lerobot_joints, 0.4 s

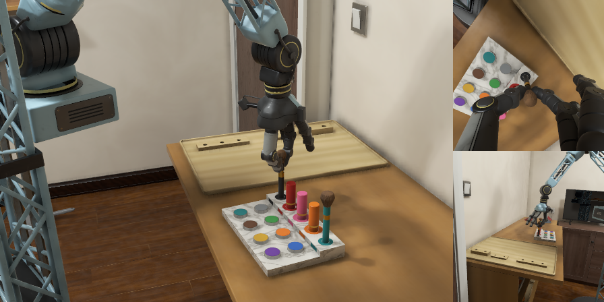R joints 81 43 43 124 -50 29 -20, 459 -365 131, 10 5 -99, 95 31 11, 7, tips 0 -16 174, 30 95 176, 0 15 177, -30 99 175. Torso joints 610. Camera -374 -1220 690, 56 72 -41, 78 -63 -4
{"j1.pos": 80.7, "j2.pos": 43.3, "j3.pos": 42.7, "j4.pos": 123.6, "j5.pos": -50.0, "j6.pos": 29.0, "j7.pos": -19.5, "grip.pos": 5, "thumb_x.pos": 0.0, "thumb_y.pos": -15.8, "thumb_z.pos": 174.2, "index_x.pos": 30.3, "index_y.pos": 94.9, "index_z.pos": 176.4, "middle_x.pos": 0.0, "middle_y.pos": 14.5, "middle_z.pos": 177.3, "ring_x.pos": -30.3, "ring_y.pos": 99.1, "ring_z.pos": 174.9, "t1.pos": 609.7}

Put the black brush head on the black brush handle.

{"j1.pos": 80.9, "j2.pos": 44.1, "j3.pos": 42.3, "j4.pos": 123.6, "j5.pos": -50.3, "j6.pos": 28.2, "j7.pos": -19.8, "grip.pos": 0, "thumb_x.pos": 0.0, "thumb_y.pos": 14.8, "thumb_z.pos": 156.7, "index_x.pos": 30.3, "index_y.pos": 94.8, "index_z.pos": 176.4, "middle_x.pos": 0.0, "middle_y.pos": -33.8, "middle_z.pos": 144.4, "ring_x.pos": -30.3, "ring_y.pos": 98.7, "ring_z.pos": 175.1, "t1.pos": 609.1}
